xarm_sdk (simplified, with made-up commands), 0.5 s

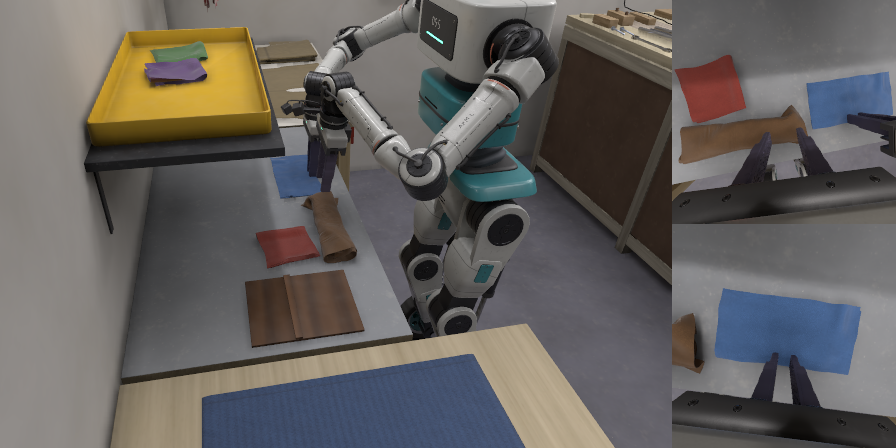R 408 -181 14, 7 0 -100, -2 -100 0, 21. L 417 27 95, 10 -14 -98, -2 -99 14, 47. Base. Camera 657 1172 756, -19 -80 -56, -97 22 1
right.set_servo_cartesian([407.6, -180.7, 14.1, -179.9, -3.9, -1.0])
right.set_gripper_position(141)
left.set_servo_cartesian([417.1, 27.2, 95.5, 171.8, -5.9, -0.1])
left.set_gripper_position(309)
base.move(0.0, 0.0, 0.0)

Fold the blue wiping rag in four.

right.set_servo_cartesian([408.3, -181.0, 21.8, -179.8, -5.7, -1.0])
right.set_gripper_position(300)
left.set_servo_cartesian([417.4, 27.0, 95.6, 171.9, -5.9, -0.1])
